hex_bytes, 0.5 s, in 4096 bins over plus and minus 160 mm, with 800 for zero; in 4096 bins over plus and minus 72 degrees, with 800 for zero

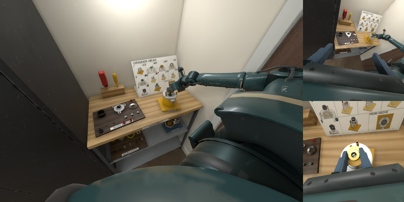R 138 415 597, -36 71 60, 85 0 52, 31. L -308 -13 12, 12 60 79, 98 -21 0, 110. Base. Head -38 42. Camera 574, 0 67 74, 100 0 0

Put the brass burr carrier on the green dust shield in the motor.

7907F986A800800800C81800800800800800800000800800800800800
